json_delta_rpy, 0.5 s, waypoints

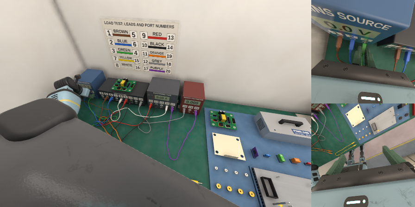R 375 -212 494, 0 0 -100, 0 -100 0, 110. L 436 706 51, 48 15 -86, 26 -96 -1, 11. Base. Head 28 47. Camera 114 35 617, 61 32 -73, 46 -89 0

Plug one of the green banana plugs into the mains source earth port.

{"right": {"position": {"x": 2.6, "y": 1.5, "z": -0.5}, "rotation": {"roll": -0.1, "pitch": 0.1, "yaw": 0.0}}, "left": {"position": {"x": 7.0, "y": 2.6, "z": -1.0}, "rotation": {"roll": 0.6, "pitch": -1.2, "yaw": 0.3}, "grip": 0.05}, "base": {"forward": 0.3, "left": 0.2, "turn_left": -0.1}}
